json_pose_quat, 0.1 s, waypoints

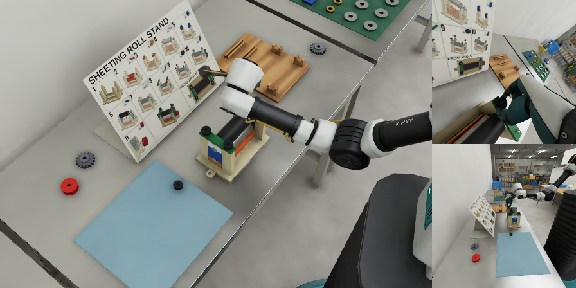R 519 -402 148, 0 1 -100, 13 -99 -1, 11, tips 15 29 124, 15 65 125, 7 45 63, -10 42 56, -22 41 51. Base. Camera 299 501 1233, 18 -54 -82, -95 -31 0
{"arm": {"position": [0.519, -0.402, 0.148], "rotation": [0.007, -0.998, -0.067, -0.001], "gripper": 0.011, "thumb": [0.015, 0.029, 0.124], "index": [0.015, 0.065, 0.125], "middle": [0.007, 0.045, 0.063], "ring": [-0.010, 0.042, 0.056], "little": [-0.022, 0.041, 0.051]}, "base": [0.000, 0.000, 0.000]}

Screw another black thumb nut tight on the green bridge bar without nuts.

{"arm": {"position": [0.520, -0.403, 0.150], "rotation": [0.000, -0.960, 0.280, 0.001], "gripper": 0.015, "thumb": [0.015, 0.025, 0.124], "index": [0.015, 0.068, 0.125], "middle": [0.007, 0.044, 0.063], "ring": [-0.010, 0.041, 0.057], "little": [-0.021, 0.042, 0.051]}, "base": [-0.001, 0.000, -0.001]}
